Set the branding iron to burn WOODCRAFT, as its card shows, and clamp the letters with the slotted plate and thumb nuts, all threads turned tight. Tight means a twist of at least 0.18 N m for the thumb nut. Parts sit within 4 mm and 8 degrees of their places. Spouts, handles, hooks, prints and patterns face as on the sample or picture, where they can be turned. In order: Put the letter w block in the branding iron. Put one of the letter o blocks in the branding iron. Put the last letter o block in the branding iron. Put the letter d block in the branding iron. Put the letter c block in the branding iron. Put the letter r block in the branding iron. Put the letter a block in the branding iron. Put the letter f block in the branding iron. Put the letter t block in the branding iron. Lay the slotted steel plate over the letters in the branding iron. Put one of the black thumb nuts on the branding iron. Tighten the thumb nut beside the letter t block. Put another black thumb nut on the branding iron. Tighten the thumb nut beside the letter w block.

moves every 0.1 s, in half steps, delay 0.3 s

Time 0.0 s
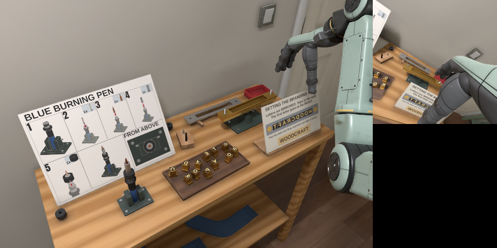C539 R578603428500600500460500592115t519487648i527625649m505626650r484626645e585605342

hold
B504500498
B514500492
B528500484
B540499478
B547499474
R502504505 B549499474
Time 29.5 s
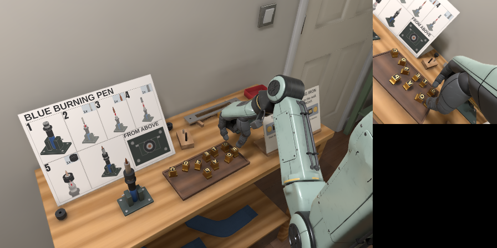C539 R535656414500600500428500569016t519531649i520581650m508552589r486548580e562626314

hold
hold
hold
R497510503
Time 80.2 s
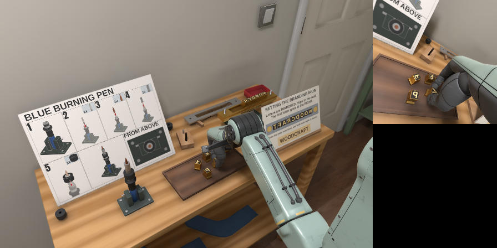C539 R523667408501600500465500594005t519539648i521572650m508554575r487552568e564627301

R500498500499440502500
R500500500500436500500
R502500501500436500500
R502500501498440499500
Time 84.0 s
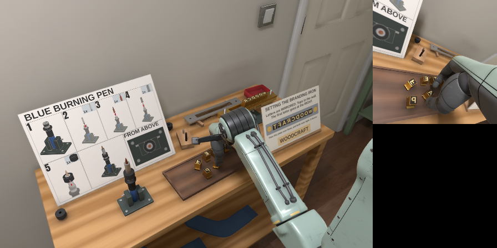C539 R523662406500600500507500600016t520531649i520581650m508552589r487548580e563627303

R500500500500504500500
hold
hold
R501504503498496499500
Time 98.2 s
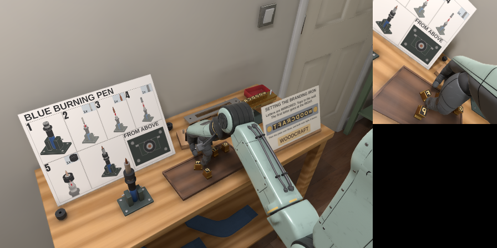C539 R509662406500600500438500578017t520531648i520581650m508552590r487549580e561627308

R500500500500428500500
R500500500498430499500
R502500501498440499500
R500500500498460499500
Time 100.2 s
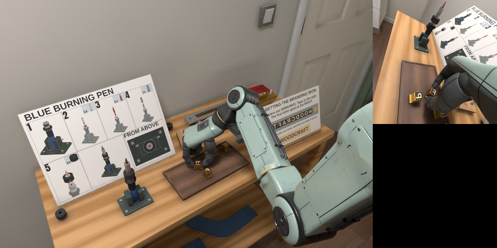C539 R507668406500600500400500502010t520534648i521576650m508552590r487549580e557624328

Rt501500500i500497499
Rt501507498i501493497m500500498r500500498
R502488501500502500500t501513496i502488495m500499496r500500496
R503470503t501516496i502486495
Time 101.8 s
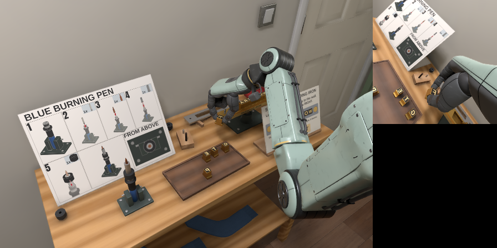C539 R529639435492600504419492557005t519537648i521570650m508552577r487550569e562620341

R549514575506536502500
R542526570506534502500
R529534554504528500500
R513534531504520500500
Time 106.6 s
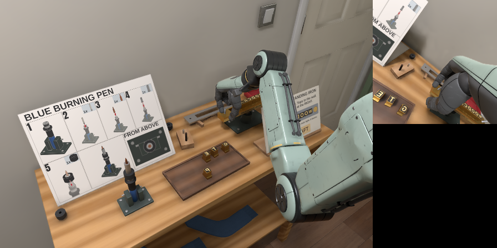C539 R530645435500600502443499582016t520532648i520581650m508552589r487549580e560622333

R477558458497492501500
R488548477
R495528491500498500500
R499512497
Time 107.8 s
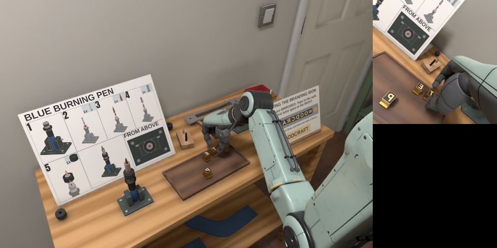C539 R522665421500600500438500578016t520532648i520581650m508552589r487549580e560626318

R500506500i501494500
R500502500t500503500i501494500
Rt500503500i501494500
Rt500503500i501494500
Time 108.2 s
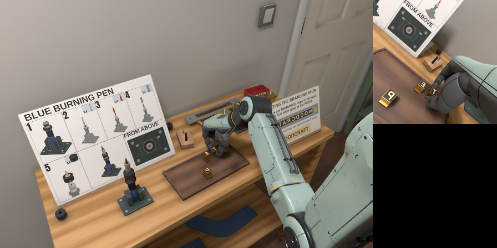C539 R522668421499600500438500578009t520535648i521575650m508552589r487549580e560626317

Ri500496499
R500498500t501508498i501492497m500500497r500500497
R503484503t501514496i502487495m500500496r500500496
R505466509t501515496i502486495m500500496
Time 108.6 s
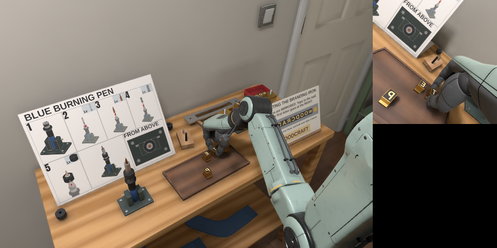C539 R522668421499600500438499578007t520536649i522571651m508552589r487549580e560626317

R513446521502504501500t501516496i502485495m500500496r500500497
R523432534503506503500m500500496r500500497
R531428546505506504500m500500496r500500497
R535428556505508504500m500500496r500501497
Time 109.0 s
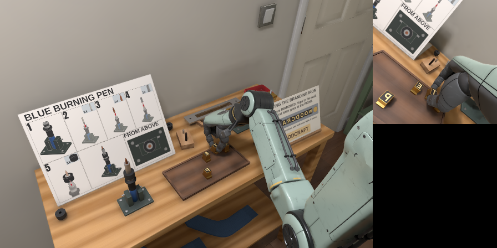C539 R523661424499600501439499579005t519537648i521570650m508553584r487549575e560625320

R539434562505508504500m500500496r500501497
R541442567507508505500
R540456574507508503500t502515496m500501497r500501497
R541472578506508502500
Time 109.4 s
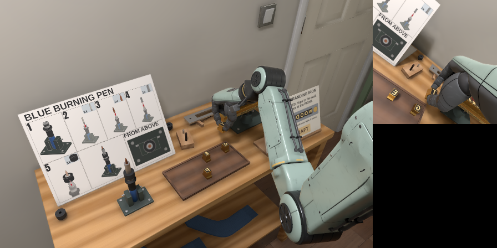C539 R531646436496600505444494582005t519538649i521570650m508553579r487550571e561623332

R534500573506508502500
R525526565507508503500r500501499
R513534542506506502500
R505530519504504502500
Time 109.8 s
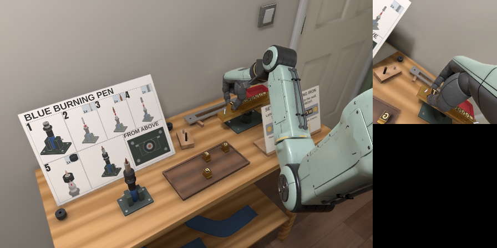C539 R539640453493599509449489585005t519538649i521570650m508554576r487551568e563618344

R499518506
hold
hold
hold
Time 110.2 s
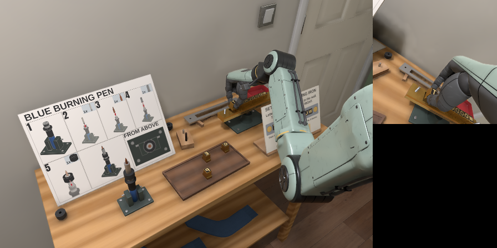C539 R541646459492599512452486586005t519538649i521570650m508554576r487551568e563618346

R503504499504500502500
R504508500507500505500
R504508500
R503508499
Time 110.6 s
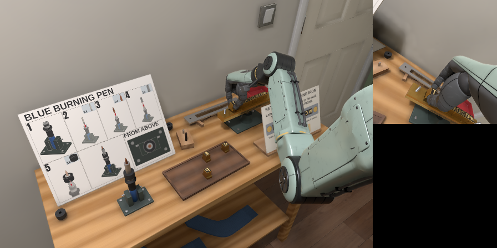C539 R541647459492599513452485586005t519538649i521570650m508554576r487551568e564618345

R503506499
R503504497
R502502496496500498500
R501502498495500496500
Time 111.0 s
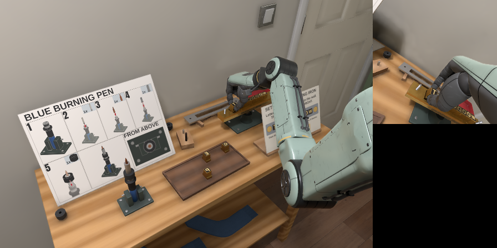C539 R542648459490598515452482586005t519538649i521570650m508554576r487551568e564619344

R498502504490500493500
R495506507484500491500
R495504507488500493500
R497502503493500495500
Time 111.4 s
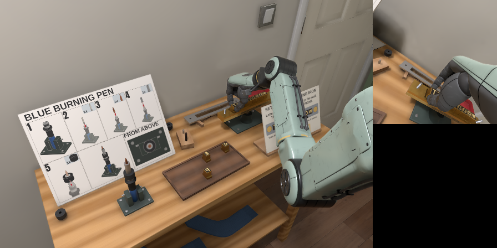C539 R542649459493599510452487587005t519538649i521571650m508554576r487551568e564618346

R497500501
R498502499
hold
R500502500
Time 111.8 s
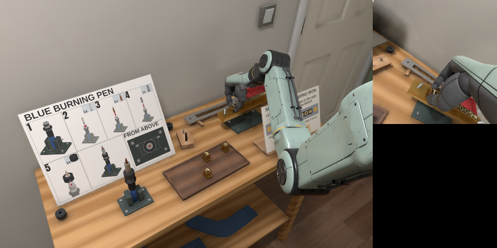C539 R542650459497600504451495587005t519538649i521571650m508554576r487551568e563616350

hold
hold
Rt501507498i501492498
Rt501500500i500499500
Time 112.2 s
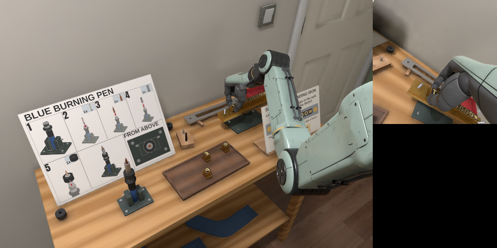C539 R541650459497600504451495587005t519538649i521571650m508554576r487551568e563616350

Rt500499500i500501500
R500502500t500499500
Rt500499500
Rt500499500i500501500
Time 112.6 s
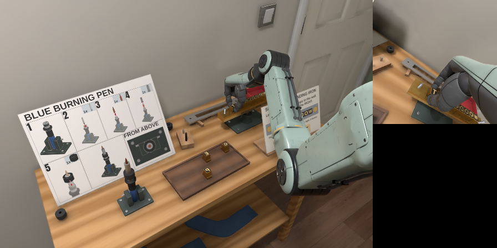C539 R541650459497600504451495587008t519536649i521573651m508554576r487551568e563616350

Rt500495500i499505499m500500501r500500501
Rt500492500i498510499m500501504r500498505
Rt500495500i499507500m500499508r500499506
Rt500499500m500499505r500499507
R500492500t500502500m500499507r500499506
R499476502497500497500m500498505r500498505
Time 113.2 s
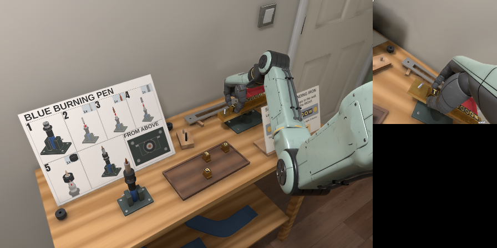C539 R541650459497600504451495587018t519530649i520580650m508554579r487550571e563616350

R499466502495500496500r500499503
R497466501495500496500m499500503
R498476499495500496500
R500488500
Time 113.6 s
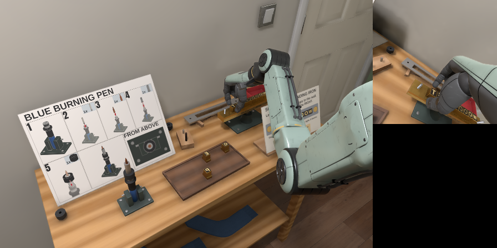C539 R542647460498600503451497587016t519531649i520581650m508552587r487548579e562615352

hold
R500500500
hold
Rt500499500i500502500m500501501
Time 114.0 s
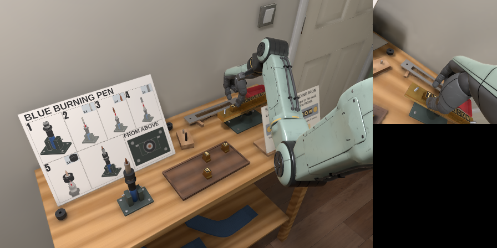C539 R541643459500600501451500587016t519531649i520581650m508552589r487548579e562614354

Rt500490502i500513502m500501511
Rt500474502i503526502m499517540
Rt500463499i507535499m498543554
Rt501469497i509528497m499566543
Rt501481497i507516497m502548518
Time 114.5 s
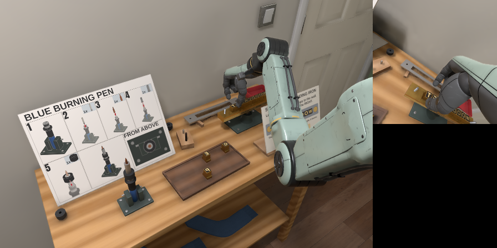C539 R541643459500600500451500587036t519520651i521596653m507554607r487548579e562614354

Rm502528502
Rm502513499
Rt500499500
Rt499500500i500499500m500498500
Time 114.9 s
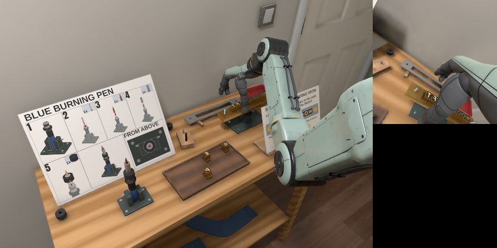C539 R541643459500600500451500587114t520488648i530625649m508618650r487548579e562614354

R495492507t500504501i500496500m500492500
R489480515t500507501i500493500m500489500
R479478534500498500500t500509501i500492500m500490500
R465484557t500510500i501491500m500490500
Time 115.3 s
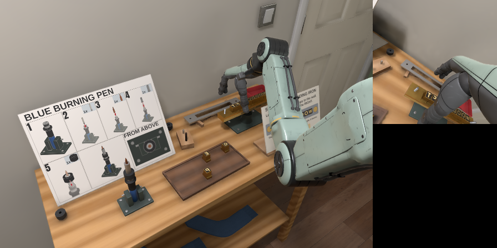C539 R541642460500600500451500587114t519488648i530622650m508620649r487548579e562613355

R457500571t500510500i501490500m500490500
R454524572t500511500i500490500m500489500
R461550562502498501500t500510500i500490500m500489500
R471570548t500511500i500490500m500495500
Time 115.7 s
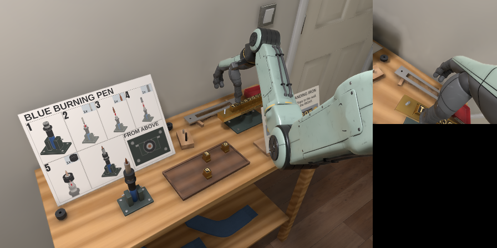C539 R534639471500600500450500587088t520501649i531610650m508607649r487548579e559606365

R482580532t500510500i500494500m500495500
R489580517t500503500i500494500
R494566508t500503500
R498546504i500498500
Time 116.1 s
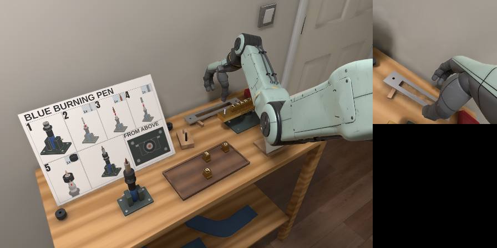C539 R527653482500600499449501586064t520514649i531598650m508597650r487548579e556599374

R500526500t500499500
Rt500499500
Rt500501500
hold
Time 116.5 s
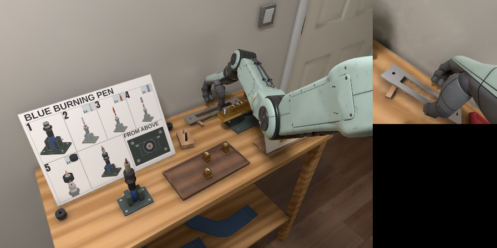C539 R526664484500600500450500586059t520517649i531595650m508595650r487548579e555598375

hold
R500508500500498500500
R500518500
R502524501
R500526500
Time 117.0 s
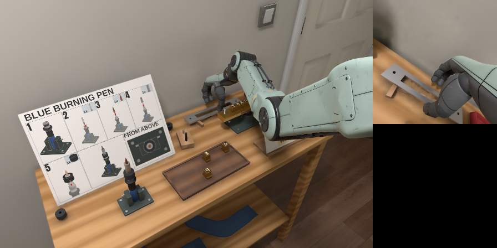C539 R526665483500600501449499586058t520517649i531595650m508595650r487548579e555598375

R500522500t500504500i500496500m500496500
R500514500t500505500i500495500m500495500
R500506500i500495500m500495500
R500502500t499504500i500495500m500495500
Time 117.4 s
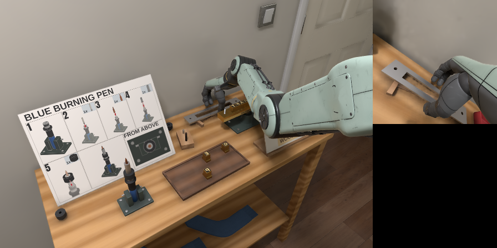C539 R527670483500600500449500586058t520517649i531595650m508595650r487548579e555597376

Rt499504500i500495500m500496500
R500500500498500499500t500504500i500499500m500501500
Rt500501500m500499500
Rt501513497i499494499m500493498r500500499
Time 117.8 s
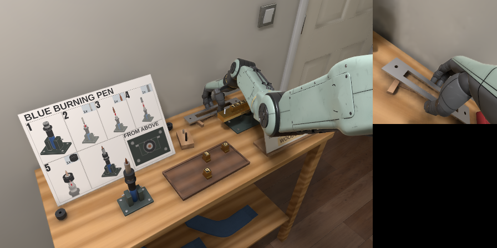C539 R527671484500600501449499586046t519523649i531588650m508588650r487548579e555596376

R501486498t502524494i499487498m500487497r500500496
R503466499t503531491i498483496m499485495
R512436498502500501500r500500496
R522410490t502531491i498483496m499484495r500500497
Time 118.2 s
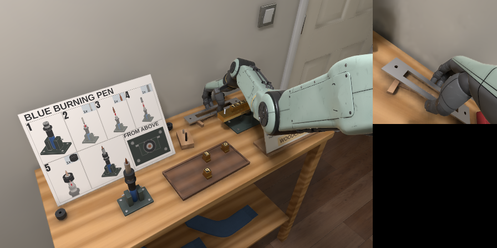C539 R527671483500600499449501586042t520526648i531587650m508587650r487549578e555596376

R538402481500498500500r500500497
R556406476r500501497
R569422471
R580436464497498501500r500501497
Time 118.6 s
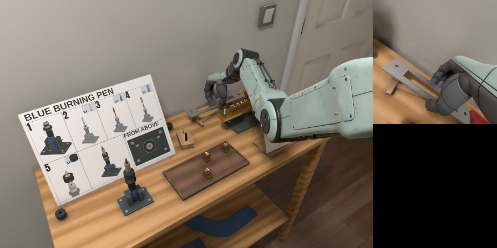C539 R530657482500600501449500586041t520527649i530587650m508587649r487549573e558601372

R585456462
R585478462r500501497
R564504471500498500500
R535522484
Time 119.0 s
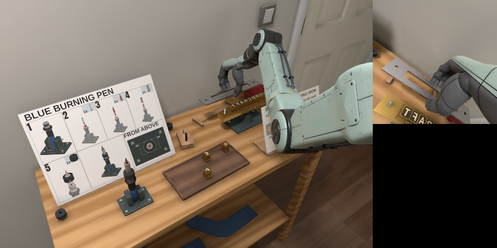C539 R548641474500600500447500585041t519526649i530586650m508587650r487550569e565605367

R513520495
hold
hold
hold
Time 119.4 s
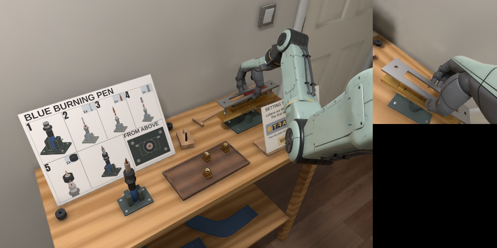C539 R557643470499600501447499585041t519526649i530586650m508586650r487551568e569607363

hold
R501504498
R501510498
R502508496
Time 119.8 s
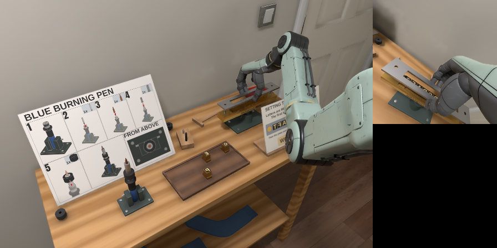C539 R558644470500600500447500585041t519526649i530586650m508587650r487551568e569607363

R501502498
R500500500
R500500500
R500502500
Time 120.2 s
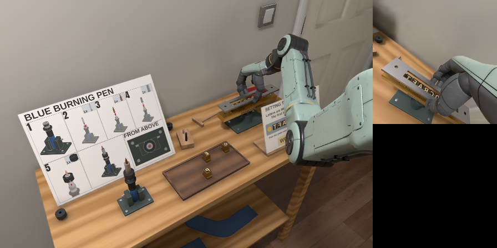C539 R558646469500600500447500585041t519526649i530586650m508587650r487551568e569608363

R500502500
R499502497
R499502497
hold
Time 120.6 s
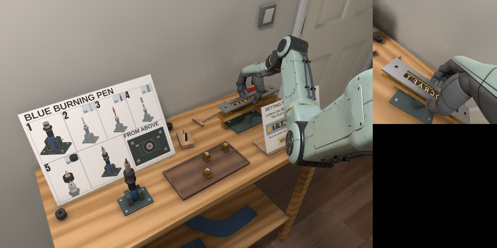C539 R558647469500600500447500585041t519526649i530586650m508586650r487551568e569608363

R500498500
hold
hold
hold
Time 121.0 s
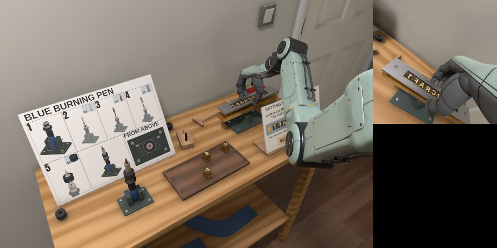C539 R558648469500600500447500585041t519526649i530586650m508587650r487551568e569608362

hold
hold
R501494498
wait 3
R498504499
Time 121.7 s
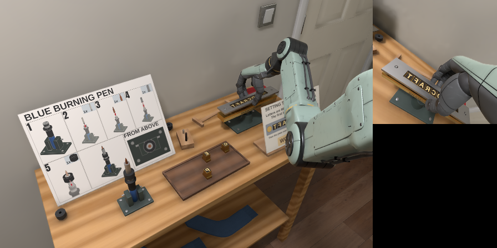C539 R558648469500600500447500585041t519526649i530586650m508587650r487551568e569608362

R500510500
R500512500
R500508500
R499506497
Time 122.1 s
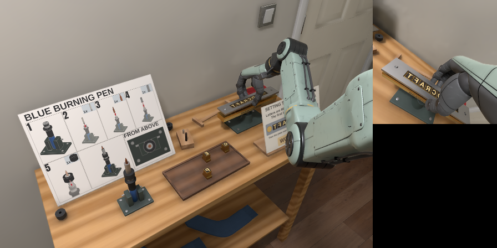C539 R558650469500600500447500585041t519526649i530586650m508587650r487551568e569608362

R499504497
R500502500
R500498500
hold
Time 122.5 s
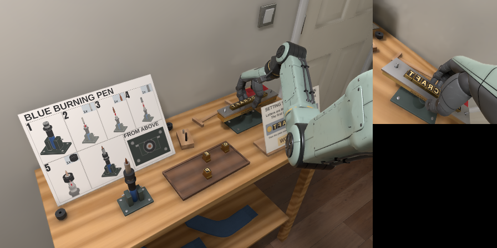C539 R558652469500600500447500585041t519526649i530586650m508587650r487551568e569609362

hold
R501500498t501516497i500492499m500492498r500501500
Rt500499500i500499500m500499500r500500499
Ri500501500m500501500r500499500
R500500500r500499500
Rt500501500i500501500m500501500
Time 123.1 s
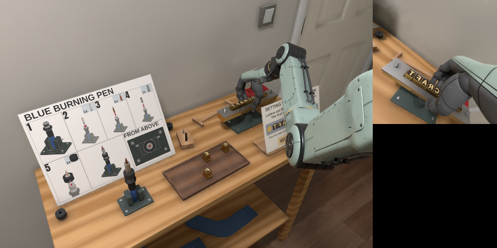C539 R558652469500600501447499585043t519525649i531587650m508587650r487551567e569609362

Rt500499500i500501500m500501500
Rt500496500i500505500m500505500r500500501
Rt500493500i500506500m500506500r500499506
Rt500495500r500498507
Rt500498500i500501500m500501500r500498507
Rr500500506
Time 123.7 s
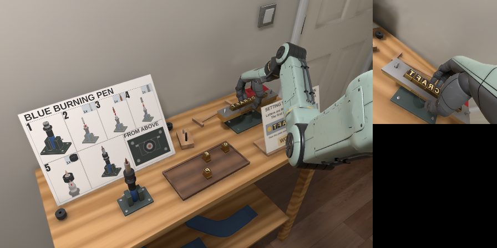C539 R558652469500600500447500585051t519521649i531591650m508592650r487550568e569609362

Rr500500505
R498488499
R499468497
R493444495500496500500
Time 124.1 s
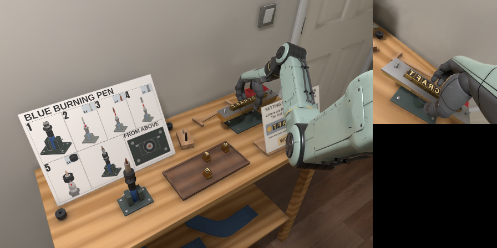C539 R558652469500600500447500585057t519518649i531594650m508594650r487548577e569609362

R487420490500494500500
R477406484500492500500t500504500i500496500m500496500
R465404474498490499500t500505500i500495500m500495500
R454410465498490499500t500505500i500495500m500495500
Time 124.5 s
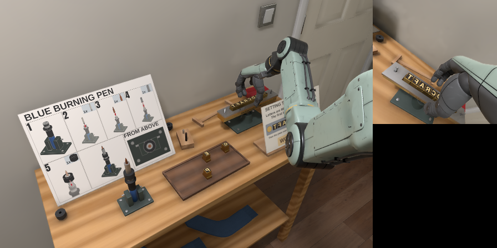C539 R557643468500600501445499584057t519518649i531594650m508594650r487548579e569608363

R442418458497490501500t500505500i500496500m500496500
R433426454497490501500t501507499i500496499m500496499r500500499
R426434449497490501500t501500500i500499500m500499500r500501500
R424446444497490501500t500499500
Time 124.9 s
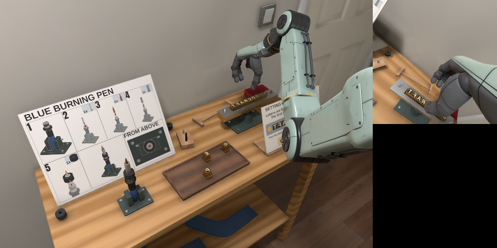C539 R548623462500600501440499580046t519523649i531588650m508589650r487548579e566606365

R418454441498490499500t500499500r500500501
R417462441498490499500
R414470437497492501500
R412476437497492501500
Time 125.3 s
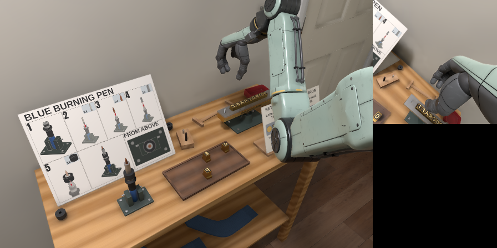C539 R532609450500600501434499575042t520525649i531587650m508587650r487549579e558607364

R412480437499490502500
R412486437499490502500
R412492437497490501500
R412496437498490499500
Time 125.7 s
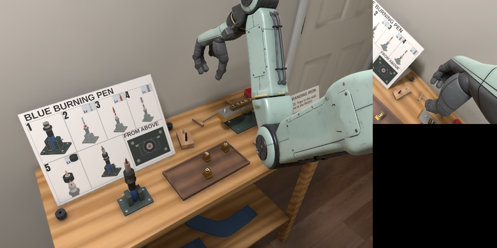C539 R513602437500600501429500571042t520526648i531587650m508587650r487548580e549608361

R412500437500490500500
R412504437499490502500
R412508437499490502500
R414512437500490500500
